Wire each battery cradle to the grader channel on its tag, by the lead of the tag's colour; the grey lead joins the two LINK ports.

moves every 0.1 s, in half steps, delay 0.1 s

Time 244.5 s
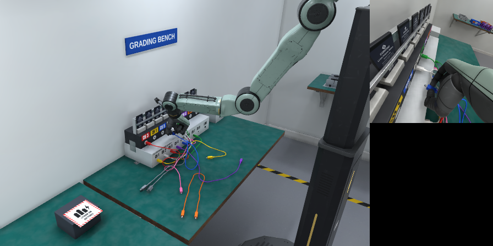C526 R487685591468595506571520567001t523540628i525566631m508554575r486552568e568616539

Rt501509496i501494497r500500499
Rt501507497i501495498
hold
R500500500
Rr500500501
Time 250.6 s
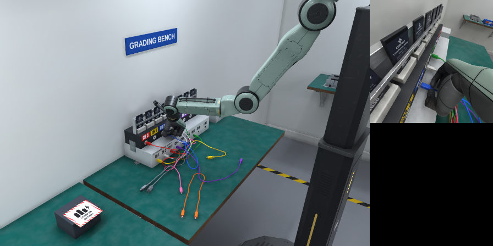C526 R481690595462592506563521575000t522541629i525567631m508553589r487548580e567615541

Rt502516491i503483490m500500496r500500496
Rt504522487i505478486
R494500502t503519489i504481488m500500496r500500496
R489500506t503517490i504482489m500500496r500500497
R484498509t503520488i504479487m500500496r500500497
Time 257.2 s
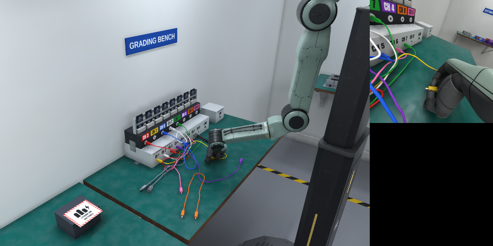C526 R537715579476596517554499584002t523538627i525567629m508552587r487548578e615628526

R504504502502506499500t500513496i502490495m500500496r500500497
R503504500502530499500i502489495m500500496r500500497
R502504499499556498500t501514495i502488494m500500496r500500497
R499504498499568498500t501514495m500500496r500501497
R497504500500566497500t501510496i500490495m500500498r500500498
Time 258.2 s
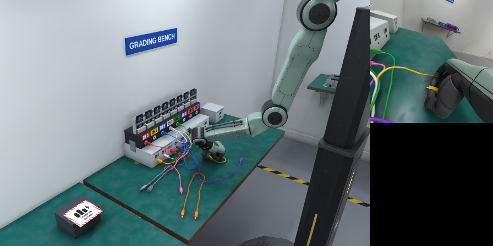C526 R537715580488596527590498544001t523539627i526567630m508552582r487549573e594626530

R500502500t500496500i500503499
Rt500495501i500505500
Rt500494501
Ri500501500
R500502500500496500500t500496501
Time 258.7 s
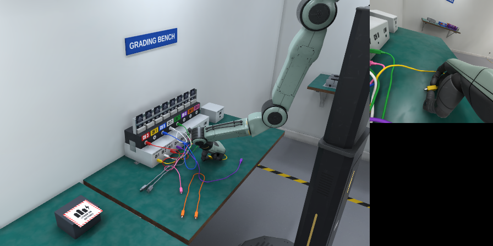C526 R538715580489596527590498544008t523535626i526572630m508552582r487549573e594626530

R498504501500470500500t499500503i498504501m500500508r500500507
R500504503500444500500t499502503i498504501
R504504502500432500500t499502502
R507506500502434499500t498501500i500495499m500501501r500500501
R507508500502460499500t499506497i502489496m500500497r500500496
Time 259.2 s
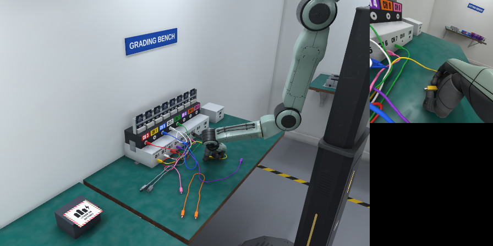C526 R537715580479596520564499577007t524537628i524575630m508552589r487549580e607628528

R503506500500486500500t500511495i503485493m500499496
Rt499512496i502488495m500500496r500500496
Rt500511496m500500496r500500497
R503504500t500512496i502489495m500500496r500500497
Ri503488494m500500496r500500497
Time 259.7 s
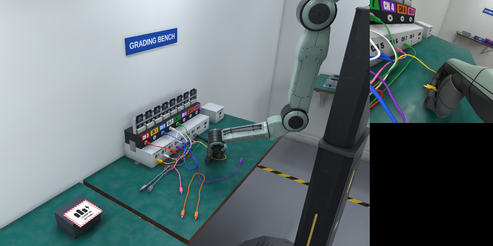C526 R537715580477596517555499584000t524540627i525567629m508552583r487549574e614628526

R503506500502500499500t501513495m500500496r500501497
Ri501487494m500500496r500501497
hold
Rm500501498r500501497
R503506500
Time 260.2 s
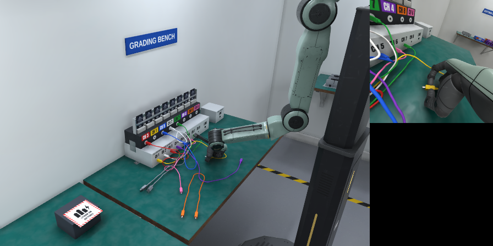C526 R537715580476596517555498584000t523541627i533565630m508552578r487550570e614628526

hold
R503504500t503514494i494488492m500501499r500501499
R503490500
R502468499500500500500
R494442492498502501500t503510496i500491495m500501499
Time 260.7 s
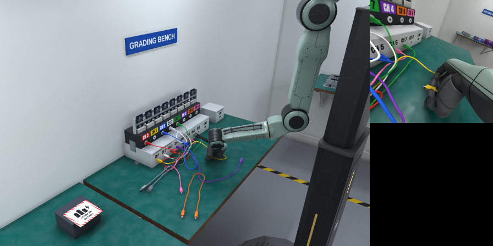C526 R537713580477596517555498584001t523540628i525566630m508554576r487552567e615628526

R484426485497506502500t502509496i501493496
R470414473494510502500t502510495i501492495
R457408465492514503500t502512495i502491495
R438414467491516504500t502513494i502489494
R419428475491516504500t502514493i502488493
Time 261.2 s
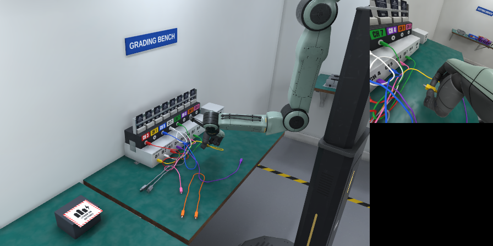C526 R529691573475596515562504578001t524540628i525566630m508555575r487552567e614628526

R402444488489518506500
R391460501489518506500
R391474511489516506500
R395482516492516506500
R406488518494514505500
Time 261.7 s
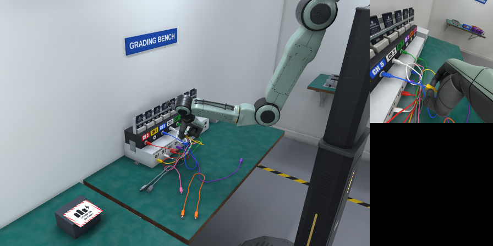C526 R501679572472595511573514566001t525540628i525566630m508555575r487552567e586624530

R418492516495510506500
R431494514496506505500
R442494513497506502500
R453496510497504502500
R466498508498502504500
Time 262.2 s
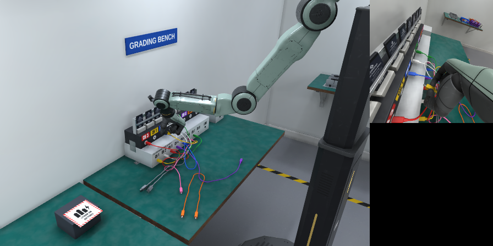C526 R481677576470595509579519559001t525540628i525566630m508555575r487552567e562613535

R484500505
Rt502513494i502490494
Rt501508497i501494497
Rt501506497i501495497
hold
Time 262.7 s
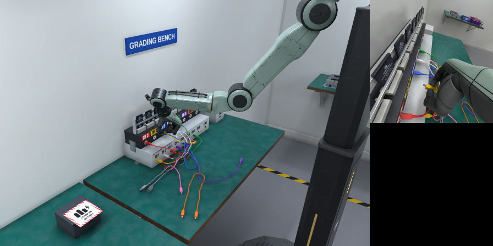C526 R478677577469595509578520559001t525540628i525566630m508555575r487552567e558610536

hold
hold
R500500500
R500510500e497510500
R500526500e497528500
R500538500e500540500
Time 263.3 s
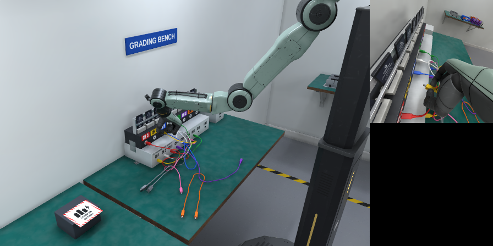C526 R477678577469595509578520559001t525540628i525567630m508555575r487552567e558611536

R500536500e500538500
R500524500e500526500
hold
hold
hold
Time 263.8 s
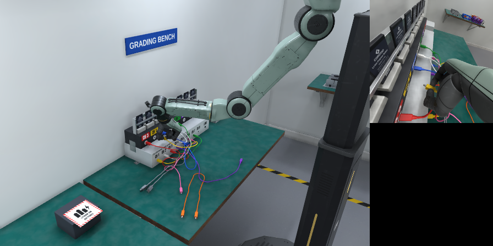C526 R477685577469595509578520559001t525540628i525567630m508555575r487552567e558619536

hold
hold
R487500510500488500500
R476502518500474500500
R476508521501468502500
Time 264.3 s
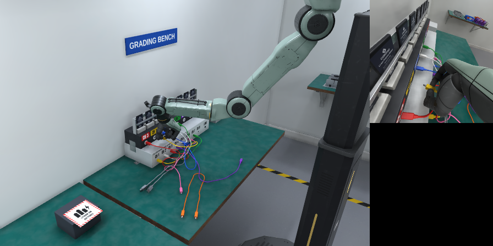C526 R475685578468595507574520564001t525540628i525567630m508555575r487552567e558618536

R477514520501470502500t501508497i501494497
R482518516501480502500t501509496i501492496
R485516514501488502500t502511495i502491495
R487508510t502512494i502490494
R489502506t502511495i502491495
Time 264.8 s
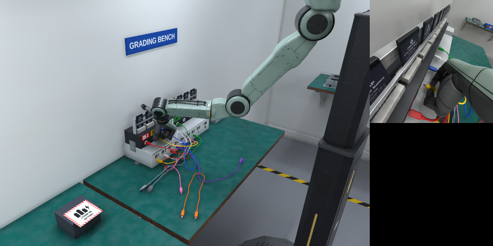C526 R470690582467594501560520578001t525541628i525567630m508555575r487552567e557618538

R492500506t501506497i501495497
R494500505t501506498i501495498
Rt501507497i501493497
R495500504t501509496i501492496
Rt502510495i502491495
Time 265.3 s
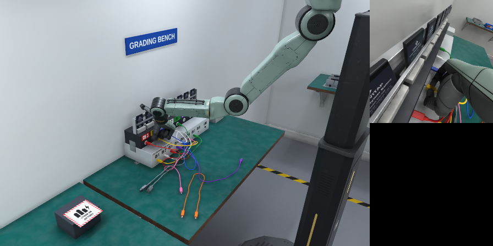C526 R469689583467594501560520578001t524541628i525567630m508555575r487552567e555616538

Rt502512495i502489495
Rt503516492i503485491m500499501r500500501
R492500506t504525486i505478485
R488498507t504528483i506475482
R484496509t504529482i506473481
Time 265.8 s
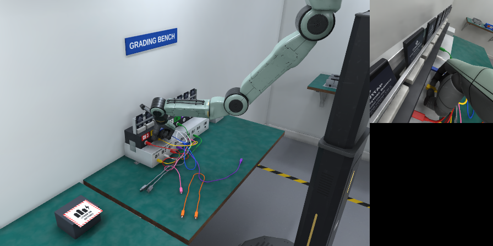C526 R469689583467594501560520578000t524541628i525566630m508554576r487552568e555616539

R484498509t504530481r500500499
R483498510
R481498512
hold
hold
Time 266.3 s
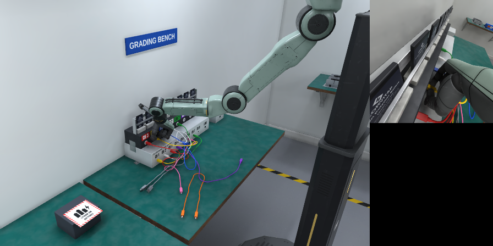C526 R467689584467594501560520577000t524542629i525567631m508554576r487552567e553614539

R486500508t503529481i506473479m500500499
hold
hold
hold
hold
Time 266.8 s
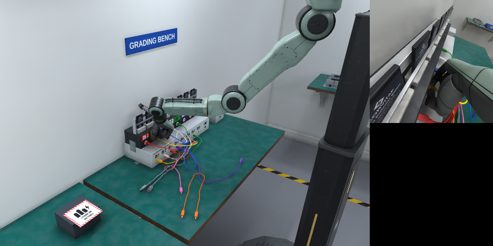C526 R467690585467594501560520577000t522542629i525567631m508554575r487552567e553614540

R493498500
R498498497t504522487i505478485
Rt501508496i501492496
Rt500499500i501500500
Ri500501500
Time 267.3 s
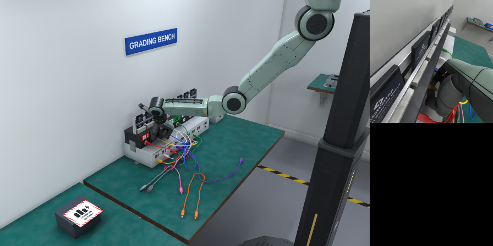C526 R467689585467594501560520577000t522542629i524567631m508554575r487552567e554615539

R499500498t500499500
Rt500499500i500500499
Rt500496500i500502499
Rt500493500i499507499m500499504r500499504
Rt500495500i499508499m500499507r500499506
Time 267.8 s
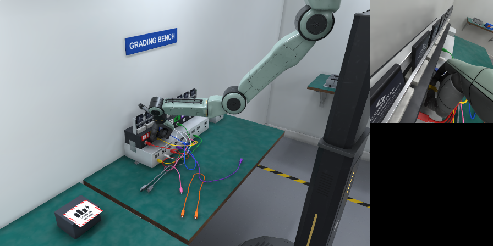C526 R467689584467594501560520577005t522538629i524571631m508554575r487551567e553615539

Rt500499500i499504500m500501508r500499506
R502500499t500502500m500500507r500499506
R511502494500502500500i500499500m500500506r500499506
R520502487500506500500i500499500m500499505r500499505
R521502484500506500500r500499503
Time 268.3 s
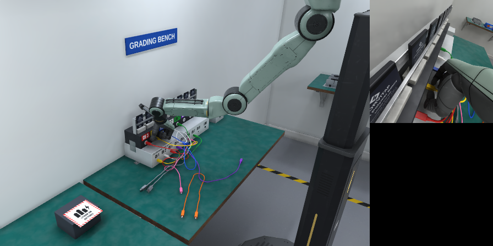C526 R468690583467594501561520577008t522537629i523576631m508553587r487549578e554616539

R516502488500504500500i500498500
R511502494t500504500i500495500
hold
Ri500495500
Ri501495500
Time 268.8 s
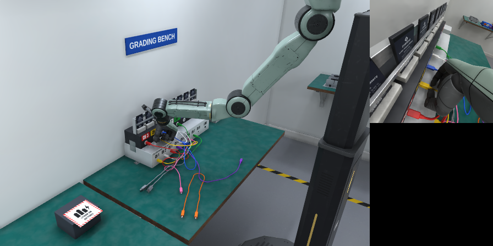C526 R471690581467594502563520575002t522540629i524572631m508552589r487548580e558618537

Rt500502500i501495500
Rt500503500i501495500
Rt500504500i500495500
Rt500504500
Rt502511495i502489494m500500499r500500498
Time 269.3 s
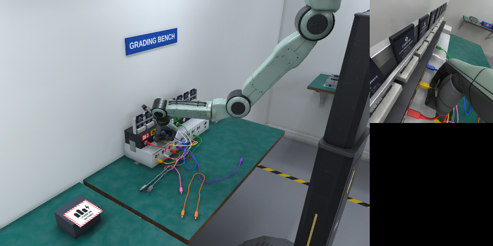C526 R471690581467594502563520575000t522543629i525565632m508552589r487548580e558618537

Rt504522487i505479485m500500496r500500496
Rt505530479i507472477
R497500500t505529480i507473478m500500496r500500496
R494500502m500500496r500500497
R489500506m500500496r500500497
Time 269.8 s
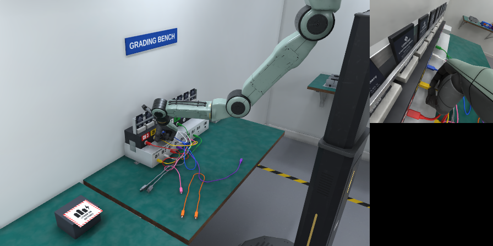C526 R472690581467594502563520575000t522546628i525563630m508552584r487549574e558618537

R484498509m500500496r500501497
R480498513
R475498514m500500496r500501497
R474498515
R472496513m500501497r500501497
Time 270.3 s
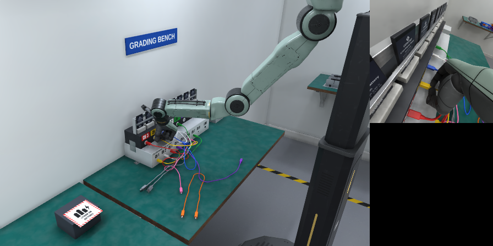C526 R471690581468595502563520575000t521547628i525563630m509552578r487550570e556617538

R471496511
R471498511
R471498511r500501499
hold
R471498514
R472498516
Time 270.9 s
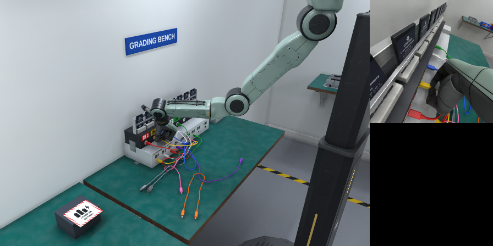C526 R471690581468595503564520575000t521547628i525564630m509553576r487551567e555616538

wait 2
R485498506
R496498498t506527482i506473480m500501500
R498500497t504519488i504481486m500500503r500499503
Rt502504497i501498496m500498508r500498506
Rt501493501i499510500m499499508r500496509
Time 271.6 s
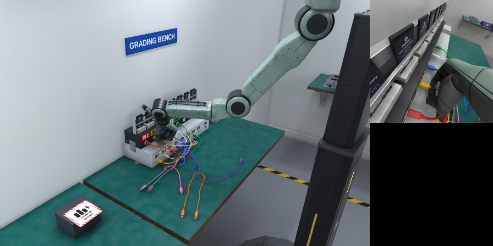C526 R471690581467594503563520575000t521546628i525563630m509554577r487551568e558618537

Rt501491501i498511500m499500507r500497508
Rt500490502i498510501m500500507r500500506
R500500500t500496501i499504501m500499504
Rm500500502r500501502
R503498498t500502500i500498500
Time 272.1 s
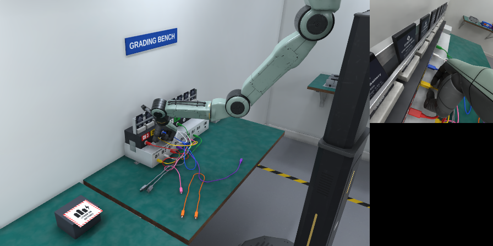C526 R471690581467594502563520575008t522537629i523576631m508552589r487548579e557618537

R511490494t500503499i500498499
R523482488500502500500t501508497i501493497m500500498r500500498
R545474474502508499500t500500499i500499499m500500501r500500499
R566470461502516496500t500505497i501493497m500500499r500500498
R582482446501528492500t500497501i500502501m500501501r500500501
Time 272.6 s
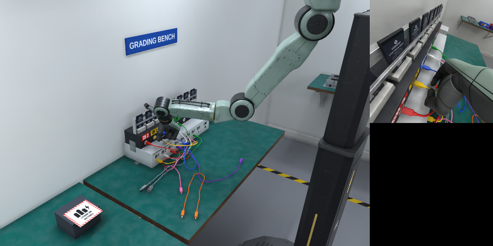C526 R476686578467594504565520573001t523542627i524572629m508552588r487549579e563622535

R589500436502538489500t500501500i500497500m500501500r500500501
R585522440502540486500t500497502i499503502m500500501
R572538449500538487500m500500501
R556548461500530490500
R541550472500522493500
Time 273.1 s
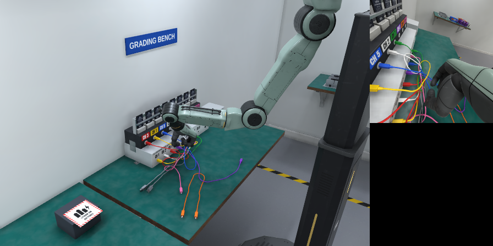C526 R499688563478597514586512549002t522540628i524572630m508552589r487549579e573627529

R528544481498516494500
R519532488499510496500
R508518494
hold
hold
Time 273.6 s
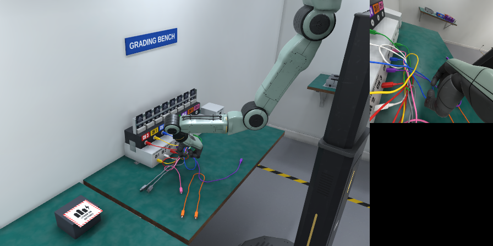C526 R507698558485597517592508537003t522540628i524573630m508553590r487549579e573628528

hold
R495502496498502501500
R487506492
R482510489500504500500
R480514487
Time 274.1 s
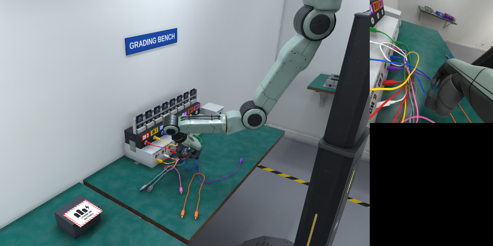C526 R505699557484597516593509536003t522540628i524573630m508553590r487549579e572627528

R479518488500504500500
R479520488498506501500
R481524492498506501500
R488530497498504501500
R495530506498504501500
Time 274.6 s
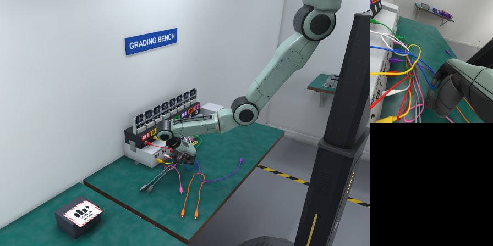C526 R499705554485597517594509532003t522540628i524573630m508553590r487549579e562622528

R500528517498506501500
R506522525498506501500
R509514528498506501500
R509508528
R508506527501504502500
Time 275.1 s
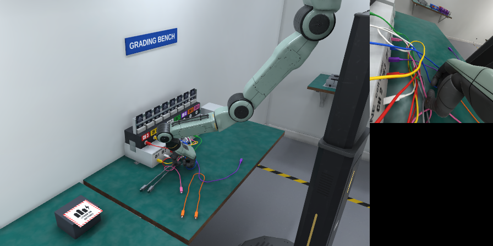C526 R500711560485598517596510526004t522540628i524573630m508553590r487549579e558619530

R507504522501504502500i500501500
R506502518500502500500
R503502510500502500500
hold
hold
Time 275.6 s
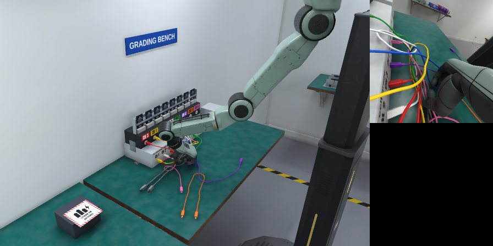C526 R501712564485597517596511524004t522539629i524573630m508553590r487549579e559620533

hold
hold
R501500502
hold
hold
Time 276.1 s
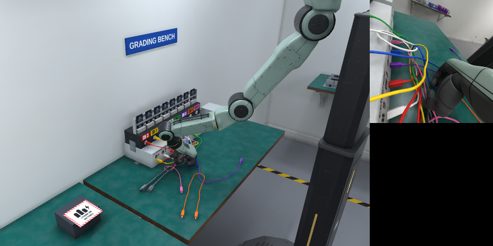C526 R501712564485597517596511524004t522539629i524573630m508553590r487549579e559620533

R494500499
R486498498
R486500498
R490506500
R497508502t500499501
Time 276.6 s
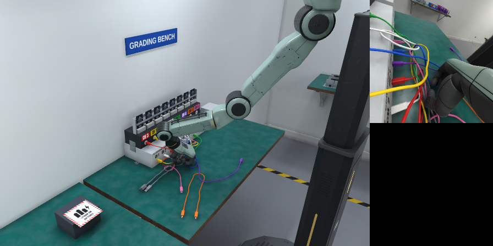C526 R499712564485597517597511524003t522540628i524573630m508553590r487549579e556618533

R502510503
R509508506
R513506508i500500501
hold
Ri499502502
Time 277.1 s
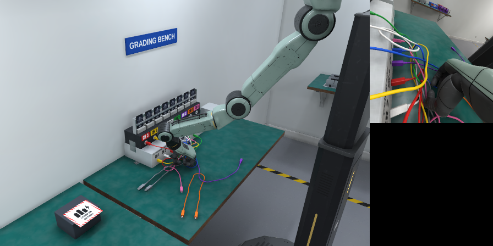C526 R500714565485597517596511524004t522538629i524571629m508553590r487549579e556618533

Ri499503502
hold
R504502502t500501499i499504502
R505498504501498494500i499504503
R508494504502496489500t501502499i499505503
R509496508503496488500
R512500513503496490500
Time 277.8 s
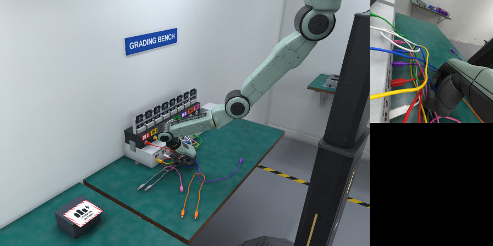C526 R501713565488598518596507526005t522539629i524574632m508553590r487549579e555617533

R511502514
R512504513i500500499
R508504511
R503506508
R501504504i499500500
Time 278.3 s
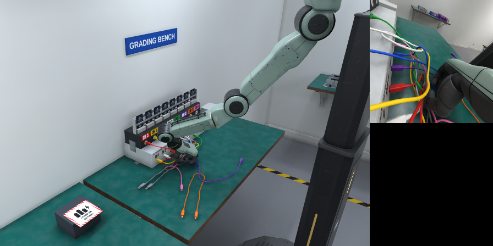C526 R504714569492598519596502528005t522539629i524574631m508553590r487549579e554616535

Ri500500501
hold
Rt502502500
Ri500499500
R501504504
R499506506t501500500i500498500
Ri501495500
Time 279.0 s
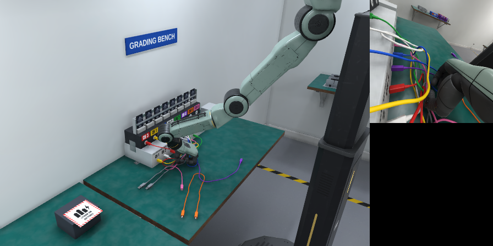C526 R504714569492598519596502528005t522539629i524574631m508553590r487549579e554616535

hold
Rt501503499i501497499
Rt502514494i502489494m500500497r500500498
Rt502509496i501491496m500500499r500500499
Rt503518492i503485492m500500496r500500497
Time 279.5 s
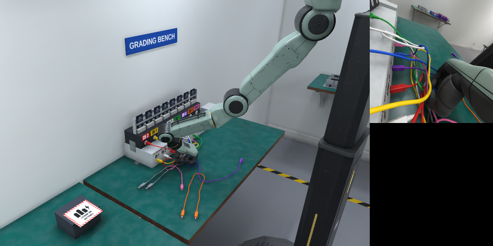C526 R504714569492598519596503527000t522544626i525565627m508553588r487549578e554616535

Rt500493503i499503503m500500502r500500502
Rt501500501i500499501m500500502r500500502
Rt502512495i502489495m500500499r500500499
Rt504524487i505479486m500500496r500500496
Rt504526484i505477483
